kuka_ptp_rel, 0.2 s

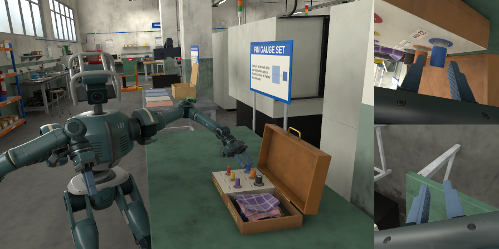R joints 93 48 -67 119 -100 102 -23, 453 -181 204, 43 1 -90, -90 0 -43, 22. L joints 78 112 -93 111 -86 19 -6, 413 549 84, 83 0 -56, 2 100 1, 36. Torso joints 285. Base. Camera 1327 -395 634, -80 54 -26, 57 82 -5

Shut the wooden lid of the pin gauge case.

L: PTP_REL {A1 0.25, A2 1.56, A3 1.42, A4 1.16, A5 1.17, A6 1.63, A7 -0.76}
